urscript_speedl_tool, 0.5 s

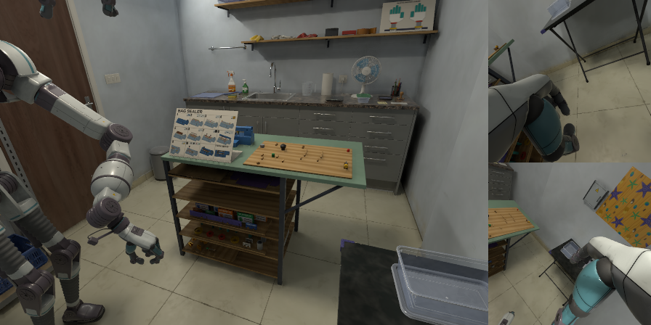R -360 -99 630, 0 100 0, 100 0 -2, 119, tips 21 -14 152, 30 130 154, 6 130 155. L -390 715 693, -1 100 1, -100 -1 -4, 9, tips 24 -36 133, 26 -78 135, 9 -54 93. Base. Camera 1395, -2 41 91, 100 4 0

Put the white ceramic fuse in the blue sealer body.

speedl(in_tool([0.000, 0.000, 0.000, 0.00, 0.00, 0.00]), a=5) # right
rq_move(0) # right
set_thumb([0.000, 0.000, 0.000]) # right
set_index([0.000, 0.000, 0.000]) # right
set_middle([0.000, 0.000, 0.000]) # right
speedl(in_tool([0.055, 0.014, 0.137, -0.01, 0.00, -0.01]), a=5) # left
rq_move(237) # left
set_thumb([0.000, -0.002, 0.000]) # left
set_index([0.000, 0.000, 0.000]) # left
set_middle([0.000, 0.000, 0.000]) # left
set_base([0.000, 0.000, 0.000])
